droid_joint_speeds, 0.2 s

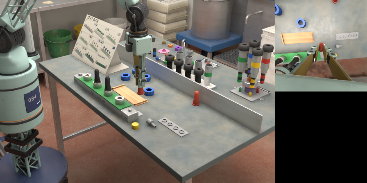R joints -7 32 111 1 35 -41, 739 92 170, 3 1 -100, 74 -67 2, 20. Torso joints 123. Base. Camera 1355 -1316 939, -36 80 -47, 91 41 0

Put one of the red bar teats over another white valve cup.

[0.11, -0.27, 0.54, -0.05, -0.24, 0.05, 0.89, 0.000, 0.000, 0.000, 0.00]
